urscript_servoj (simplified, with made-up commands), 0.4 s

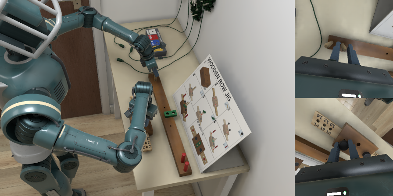R joints 67 22 -79 96 -111 93 -157, 438 -52 79, 0 0 -100, -74 67 0, 25. L joints 69 45 -81 91 -120 70 48, 566 240 84, 35 0 -94, -1 -100 0, 21. Torso joints 502. Base. Camera 245 -873 1185, 16 65 -75, 98 -21 3
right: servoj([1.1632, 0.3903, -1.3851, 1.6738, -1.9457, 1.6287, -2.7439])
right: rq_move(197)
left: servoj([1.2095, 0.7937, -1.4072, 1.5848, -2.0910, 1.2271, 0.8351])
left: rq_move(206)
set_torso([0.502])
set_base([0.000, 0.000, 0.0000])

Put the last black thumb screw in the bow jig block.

right: servoj([1.1576, 0.3894, -1.3899, 1.6684, -1.9514, 1.6212, -2.7464])
right: rq_move(254)
